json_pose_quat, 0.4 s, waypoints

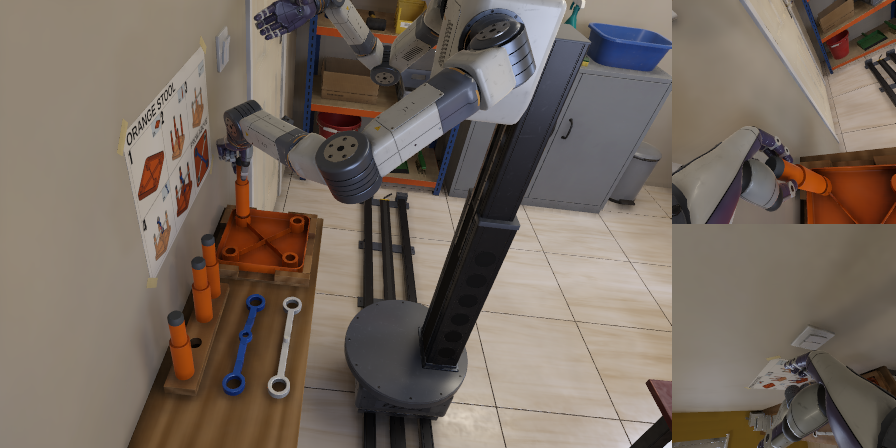R 506 -66 544, -3 99 14, 90 8 -43, 96, tips 15 -12 123, 21 106 124, 4 106 125, -13 107 122, -28 104 102. L 577 74 182, 0 1 -100, -46 89 1, 19, tips 15 -29 124, 24 -64 125, 6 -63 124, -10 -42 57, -22 -41 52. Base. Camera 347 1073 839, -2 -78 -62, -99 -5 10
{"right": {"position": [0.506, -0.066, 0.544], "rotation": [0.644, -0.551, -0.356, -0.393], "gripper": 0.096, "thumb": [0.015, -0.012, 0.123], "index": [0.021, 0.106, 0.124], "middle": [0.004, 0.106, 0.125], "ring": [-0.013, 0.107, 0.122], "little": [-0.028, 0.104, 0.102]}, "left": {"position": [0.577, 0.074, 0.182], "rotation": [0.001, -0.234, 0.972, 0.005], "gripper": 0.019, "thumb": [0.015, -0.029, 0.124], "index": [0.024, -0.064, 0.125], "middle": [0.006, -0.063, 0.124], "ring": [-0.010, -0.042, 0.057], "little": [-0.022, -0.041, 0.052]}, "base": [0.000, 0.000, 0.000]}

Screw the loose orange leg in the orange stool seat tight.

{"left": {"position": [0.578, 0.073, 0.181], "rotation": [0.000, -0.036, 0.999, 0.001], "gripper": 0.004, "thumb": [0.015, -0.042, 0.120], "index": [0.023, -0.055, 0.123], "middle": [0.006, -0.057, 0.122], "ring": [-0.010, -0.042, 0.056], "little": [-0.021, -0.041, 0.052]}}
